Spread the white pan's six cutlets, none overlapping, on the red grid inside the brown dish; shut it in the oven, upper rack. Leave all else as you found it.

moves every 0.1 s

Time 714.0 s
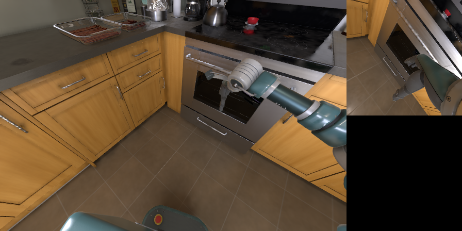C549 R556601360500600500527500596096t515488623i521606624m504606625r487607622l472604602e604563273 E516549

R499499499
hold
R496500499500501502500
R492502499500501506500
R487503499500502511500e501503498
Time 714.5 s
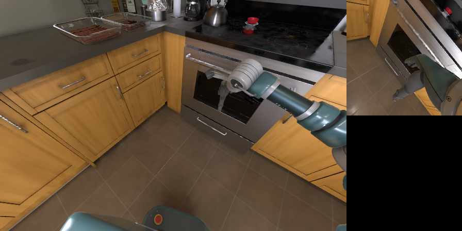C549 R554602360494600500528502596096t515488623i521606624m504606625r487607622l472604602e604564273 E516549

R484503498499504515500e503500496
R479502498499506520500e503501496
R475501498498507525500e503503496
R472498497497509529500e503504496
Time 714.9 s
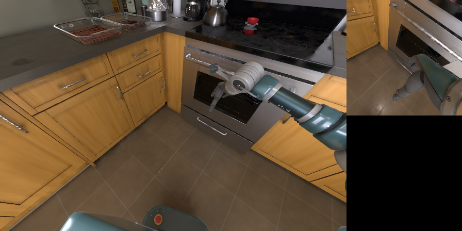C549 R545602359465594499534514593096t515488623i521606624m504606625r487607622l472604602e605565272 E516549

R470494497495511533500e505504493
R468489498494513537500e504504494
R468483500492516541500e505505492
R471477501489519545500e505506492
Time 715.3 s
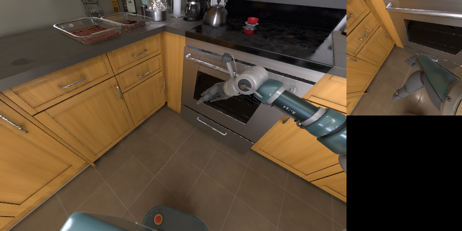C549 R532597359427568502537537585096t515488623i521606624m504606625r487607622l472604602e607566269 E516549

R477470504486521548500e506507490
R484464508484522551500e505508491
R494460512481524554500e505506491
R505459516478526556500e506507489
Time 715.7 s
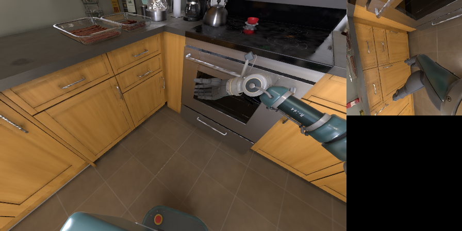C549 R524581363403507522519576562096t515488623i521606624m504606625r487607622l472604602e609568266 E516549

R517458521476527558500e506506489
R529457526476527562500e504506492
R540452531478527565500
R550450532480527566500
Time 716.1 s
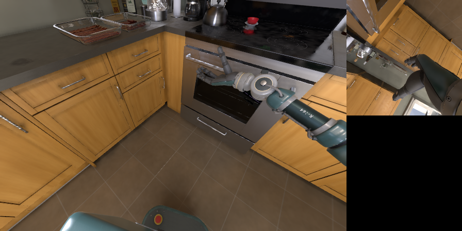C549 R540558377451444567455582535096t515488623i521606624m504606625r487607622l472604602e610570263 E516549

R557453531482526566500
R562460527485525566500
R565469522487523566500
R565478516490522566500e495503507
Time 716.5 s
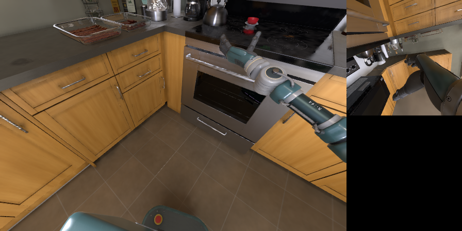C549 R569543389531453583415525546096t515488623i521606624m504606625r487607622l472604602e610570264 E516549

R562488510492521566500e495502507
R556499505493520564500e494501509
R550509499494520561500e495502507
R542516495495520558500e495499508
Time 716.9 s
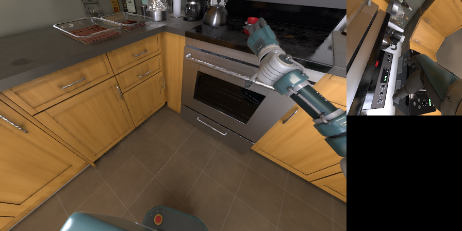C549 R592546390570502571433466566096t515488623i521606624m504606625r487607622l472604602e608570266 E516549

R533521491496520555500e496499506
R524523488497520551500e496499506
R517525486497519546500e496500506
R511524485497519542500e496499506
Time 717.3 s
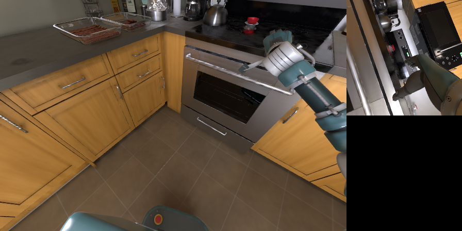C549 R604559384561563548497441581096t515488623i521606624m504606625r487607622l472604602e607569268 E516549

R505523485496518537500e496498506
R501519484496517532500e496498506
R498517484496516528500e497499504
R497515485496514524500e497498505
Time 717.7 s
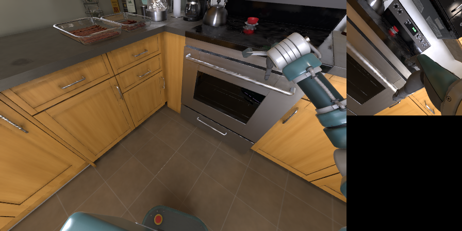C549 R603569377536588532541454579096t515488623i521606624m504606625r487607622l472604602e606569270 E516549

R495512488496511519500e497500504
R495508490496509515500e497500504
R495506492497507511500e498501502
R497503494498505507500e499498502
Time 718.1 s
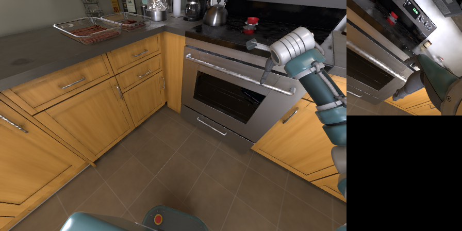C549 R601573373521595525558468575096t515488623i521606624m504606625r487607622l472604602e605569271 E516549

hold
R499500498
R499500499500500500500
hold
hold
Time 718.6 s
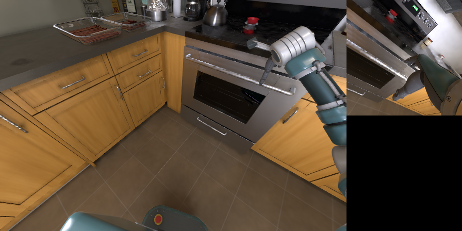C549 R601573373519595524560469574096t515488623i521606624m504606625r487607622l472604602e605568271 E516549

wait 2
R498499499
R498498498
hold
R499499499
hold
R499500500t500502501i500498501m500498500r500498500l500499501
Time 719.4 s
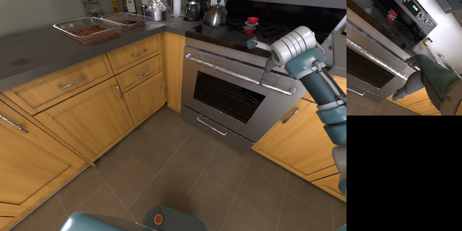C549 R601573373519595524560469574096t515488623i521606624m504606625r487607622l472604602e605568271 E516549

R502503504t500507501i500493501m500492500r500492500l500495503
R506508510t500511501i500489501m500488500r500488500l500492504
R512516520t500512500i500487500m500488500r500488500l501492504
R516521527t500504501i500499500m500499500r500495500
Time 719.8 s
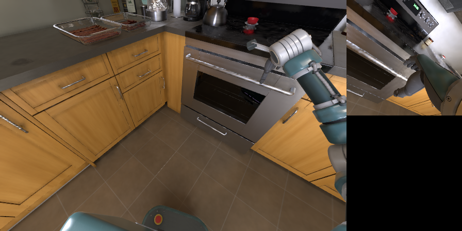C549 R604576377519595524560469574080t515499624i521594626m504595625r488595622l472597606e603569273 E516549

R519524531t500517501i500493501m500496500r500495500l500495502
R519525530t500504500i500497500m500496500l500499500
R515527524t500512500i500493500m500496500l500497501
R509528515t500495499i500503499
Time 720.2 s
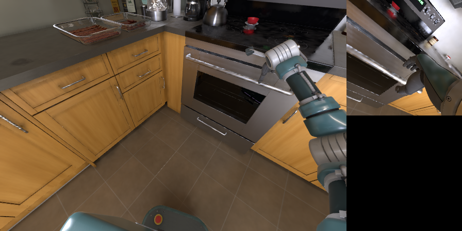C549 R611587389519595524560470574066t515509625i521588626m504591625r488590622l472593608e597571279 E516549

R504530507i500501500m500499500l500497501
R501531502l500499501
R499531500i500499500e499512497
R499530499
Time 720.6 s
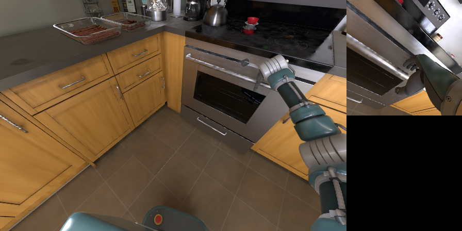C549 R613600391519595524560469574070t515505624i521589626m504590625r488590622l472591609e596576278 E516549

R497525496l500501500
R493518493
R489509488502500499500
R485506483502500498500
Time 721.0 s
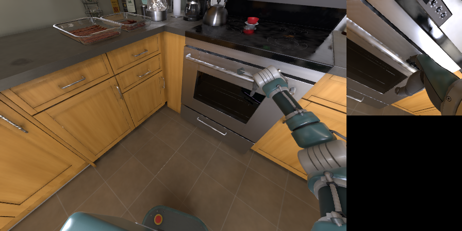C549 R612607390520595525559468574071t515504624i521590625m504590625r488590622l472595607e597580276 E516549

R479508475503500497500
R472511468505501497500i499492501l500491504
R468514463507501496500i499491501l500490504
R467516461507501495500i499490501l500489504e511519472
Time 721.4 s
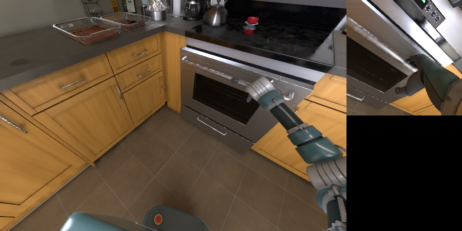C549 R603610379525592531557461572073t515504624i521595624m504590625r488590622l473598606e602586266 E516549

R467519461507501495500i500489501l500488505e509517474
R467520461507501496500i500489501l499488504
R468522462506500496500i499489501
R468523463505500496500l499488504
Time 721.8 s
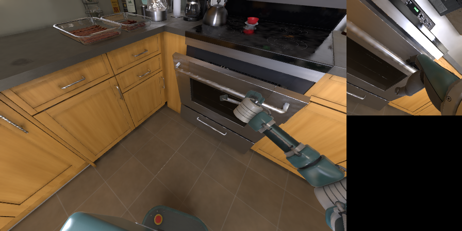C549 R592616365531587539554450568069t515504624i521587625m504590625r488590622l473593608e606593257 E516549

R472514467504501498500
R476501472i500496500e502506490
R482480479i500498500e504495498
R486464484499501501500i500497500l499495501
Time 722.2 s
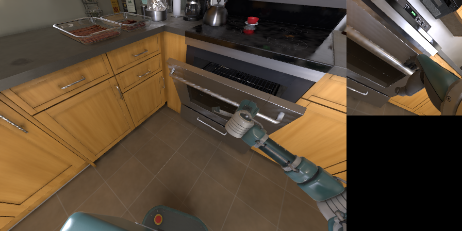C549 R584616355533585541553447566071t515504624i521589625m504591625r488591622l472585611e606595252 E516549

R488454486498500502500l500501499
R491455489497500502500i500501500l500507498
R493464492497500502500i500504500l500510497
R494474495i500505500l500507498e501488508
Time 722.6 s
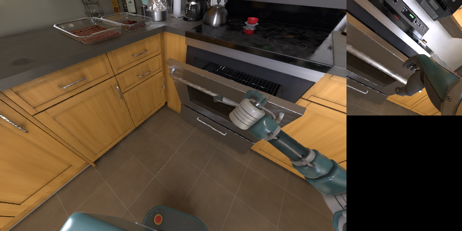C549 R580600350531587539554451568069t515504624i521586626m504590625r488590622l473588610e608590256 E516549

R497486497l500504499
R499494498
hold
hold
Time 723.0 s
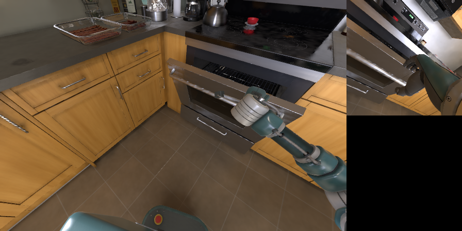C549 R579596350530587538555451568070t515504624i521589626m504590625r488590622l473590609e608588257 E516549

R503496506
R509492513499500501500
R517487522498501501500
R523485528498500502500
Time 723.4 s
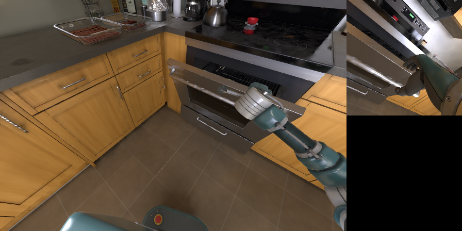C549 R583594354530588536555453569070t515504624i521589626m504590625r488590622l473590609e608586259 E516549

R525484531498500502500
R524489530
R519502525499500501500e497494509
R514517518499500501500
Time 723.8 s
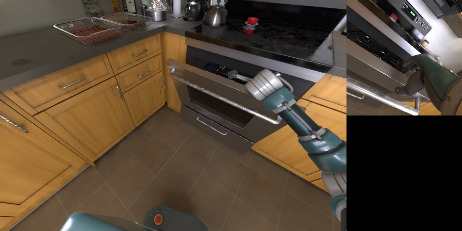C549 R593590366527590534556456570070t515504624i521589626m504590625r488590622l473590609e606583263 E516549

R507528509499500501500
R499533500
R486531483499500500500
R473526468
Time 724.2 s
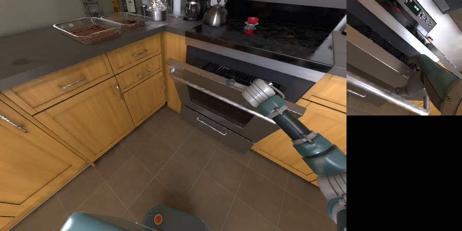C549 R594601368526591533557458571070t515504624i521589626m504590625r488590622l473590609e606587261 E516549

R465524458499500501500e504514481
R462527454i500494500m500495500r500495500e503515481
R463530455m500494500l499497501e501516483
R464532456i500493500m500493500r500494500l499497501
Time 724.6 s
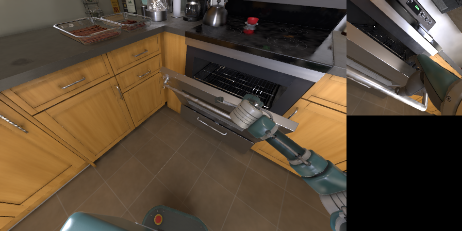C549 R580611351526590533556457571074t515504624i521593625m504594625r488593621l473592608e607593254 E516549

R465535457i500492501m500492500
R467537459500500501500i500492501m500492500r500494501
R468539460500500500500
R468540461i500493501m500493500e491521486
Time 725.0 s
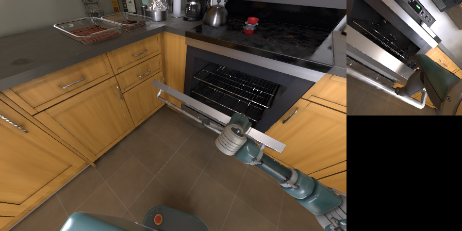C549 R568624335527590535556456570071t515504624i521590625m504591625r488590622l473588610e605602248 E516549

R469542463l499503499e489521488
R471544464i500493500e488522487
R473546466497501502500l500504499e487523485
R474548468496501503500e487521485
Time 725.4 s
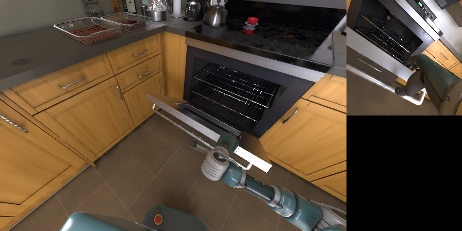C549 R557641322527590534556457570070t515504624i521589625m504589625r488588622l473589609e600610243 E516549

R475549470496500504500m499495499r500499499e486520485
R476550470495500504500e486519485
R477551471495500504500i500496500r500501500e485519485
R478552472495500504500r500502500e485517486
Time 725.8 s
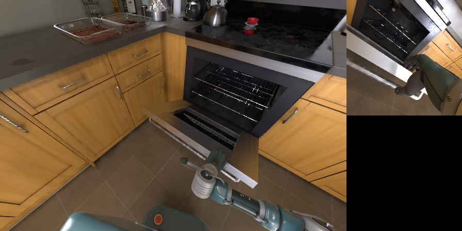C549 R548660311523593529558463572069t515504624i521588625m504589625r488587621l473592608e594618238 E516549

R480554475494500504500r500502500e485516487
R483556478494500504500e485515489
R485558480493500505500m500494500r500501500e485514490
R486559482493500505500i499496501e485513491
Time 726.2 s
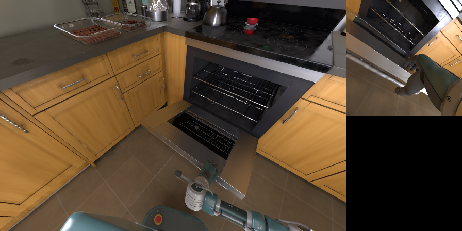C549 R542678303519595524560469574070t515504624i521588625m503590624r488589621l473592608e588624233 E516549

R486559483493500505500e483512493
R487552485493499505500m501494501e485511495
R488517495495497504500i500497500e495503500
R490477509499495502500e507494507
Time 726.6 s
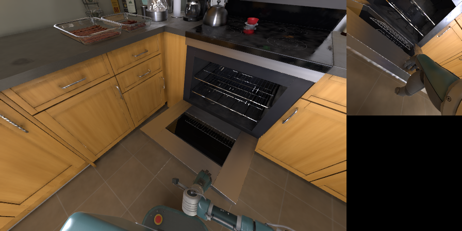C549 R536698297513598516560480577067t515504624i520586626m504587625r488590621l473592608e583628232 E516549

R492449521502493500500i500501500m500499500e514488514
R494441523502492499500i500503500m500504500e514487517
R494439522501492499500i500504500m500505500e513486518
R493439522502492499500e510486520
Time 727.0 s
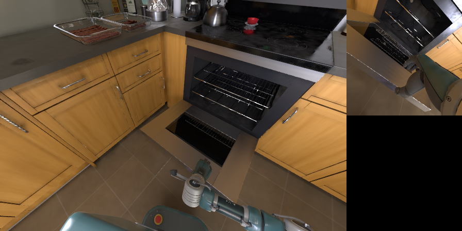C549 R533676306511597520551477583069t515504624i521588626m504588625r488590621l473592608e588623238 E516549

R493439523502492499500e508486523
R493439523502492499500e506486525
R493439523502492498500e505485527
R493440522503492498500e503484528
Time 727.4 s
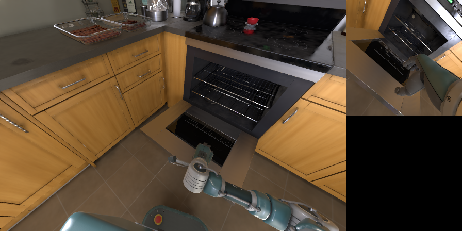C549 R531654314510597523543475587070t515504624i521589626m504589625r488590621l473592608e591617248 E516549

R493439523503492499500e502482530
R493439523502492499500e500480531
R493442522502492499500e498479531
R493447519502493499500e498480528
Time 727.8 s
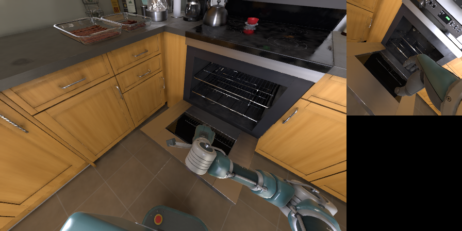C549 R528626325509596528531471591070t515504624i521589626m504589625r488590621l473592608e591609261 E516549

R495460514502495499500e498484521
R497474509501497499500
R498488504
hold
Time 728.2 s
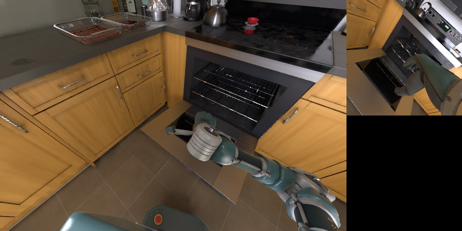C549 R526614329508595529526470592070t515504624i521589626m504589625r488590621l473592608e590605267 E516549

hold
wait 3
R499501500
hold
hold
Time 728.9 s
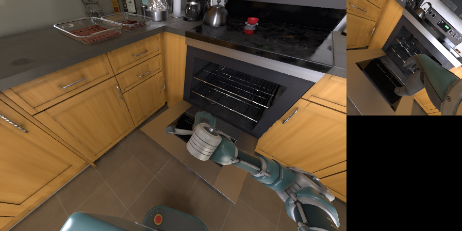C549 R526614330508595529526469592070t515504624i521589626m504589625r488590621l473592608e590605267 E516549

hold
Re497508495
Re487523488
Re478535482
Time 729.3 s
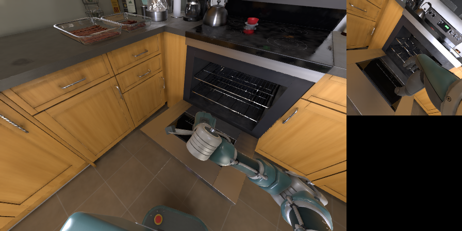C549 R526614330508595529526470592070t515504624i521589626m504589625r488590621l473592608e588609265 E516549

Re472538480
Re469536480
R500499500e465534480
Re462532479
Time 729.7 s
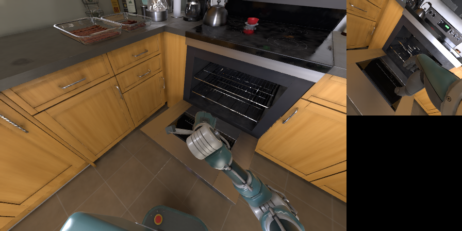C549 R526614330508595529525470592070t515504624i521589626m504589625r488590621l473592608e575623257 E516549

Re458529479
Re455526479
Re454522480
R500500499e468514486
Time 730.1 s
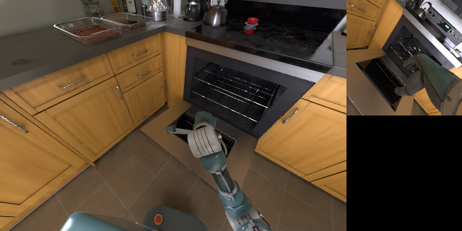C549 R526614330508595529525470592070t515504624i521589626m504589625r488590621l473592608e557634249 E516549

hold
R500500500
hold
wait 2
R499497499
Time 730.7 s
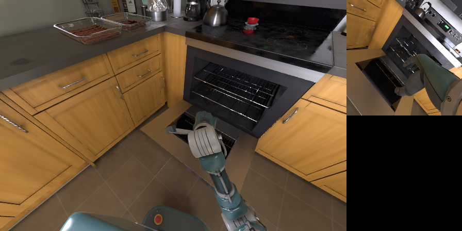C549 R526614330508595530525469592070t515504624i521589626m504589625r488590621l473592608e553635248 E516549

R499494499e499495499
R499491500e499490499
R499488500e500486498
R499484499e501484499
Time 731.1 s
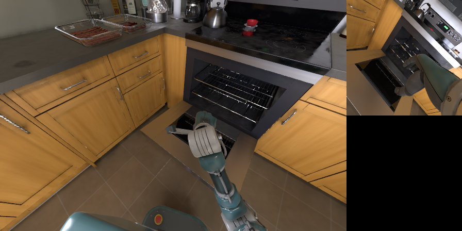C549 R526614330508595529525469592070t515504624i521589626m504589625r488590621l473592608e553635248 E516549

R499480499e501480499
R499477499e500478500
R499475500e499477502
R499472500e498476505
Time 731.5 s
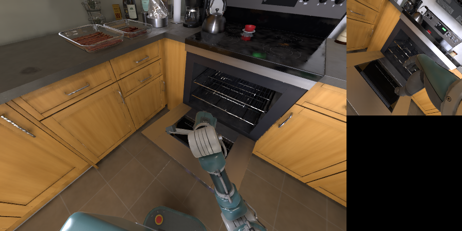C549 R526614330508595530525469592070t515504624i521589626m504589625r488590621l473592608e553635248 E516549

R499473500e499476504
R499476499e500477501
R498477499e500478500
R498477499e500478500
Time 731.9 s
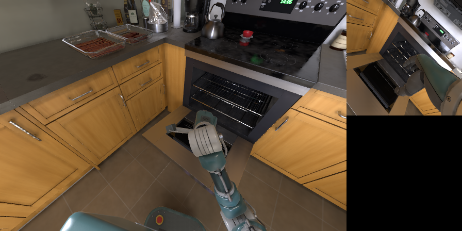C549 R526613330508595529525469592070t515504624i521589626m504589625r488590621l473592608e553635249 E516549

R499477500e500478500
R499479499e501478499
R499478499e501478499
R499477499e500478500
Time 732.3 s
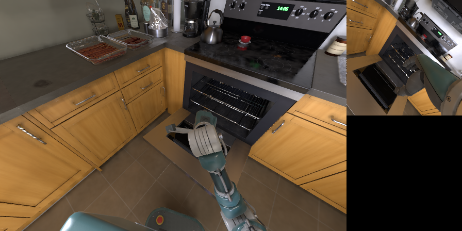C549 R526613330508595529525469592070t515504624i521589626m504589625r488590621l473592608e553634249 E516549

R499477500e500478500
R499479500e500478499
R499478500e500478500
R499478499e500478500
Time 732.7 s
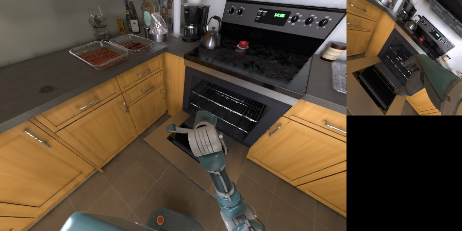C549 R526613330508595529525469592070t515504624i521589626m504589625r488590621l473592608e553634249 E516549

R499478499e500478500
R499479499e501478499
R499477499e500478500
R498477499e500478500
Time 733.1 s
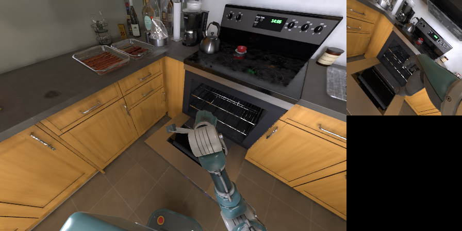C549 R526613330508595529525469592070t515504624i521589626m504589625r488590621l473592608e553635249 E516549

R498478500e500478500
R499477500e500478500
R499478499e501478500
R499478499e501478499
